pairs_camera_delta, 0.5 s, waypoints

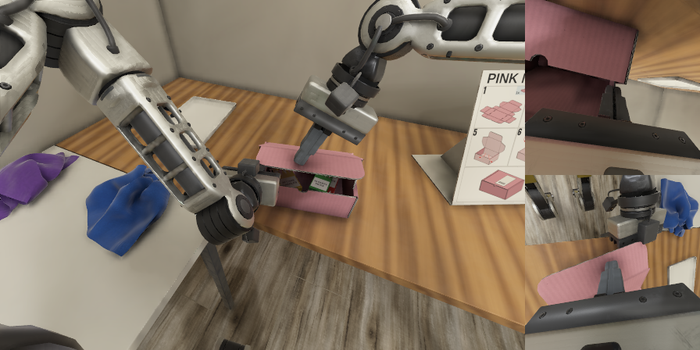R 70 -33 389, -40 67 62, -89 -45 -8, 0. L -7 -14 486, 20 -34 92, -98 -13 17, 2. Base. Head 14 45. Camera 431, 0 -71 -71

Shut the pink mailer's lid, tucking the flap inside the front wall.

R: position x=+18 y=+2 z=-2 rotation rx=-4.0 ry=-0.4 rz=+0.4 | L: position x=-1 y=-1 z=+1 rotation rx=+0.0 ry=+0.4 rz=-0.4 grip=+16 | base forward=+0 left=+0 turn_left=+0.0
